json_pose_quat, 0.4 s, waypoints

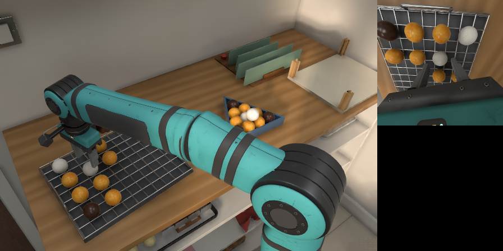R 625 269 83, 1 0 -100, 90 44 1, 53. Camera -27 336 781, 62 -38 -69, -51 -86 2
{"arm": {"position": [0.625, 0.269, 0.083], "rotation": [0.003, 0.531, 0.847, 0.001], "gripper": 0.053}}

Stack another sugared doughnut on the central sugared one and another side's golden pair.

{"arm": {"position": [0.625, 0.267, 0.039], "rotation": [-0.002, 0.531, 0.847, 0.001]}}
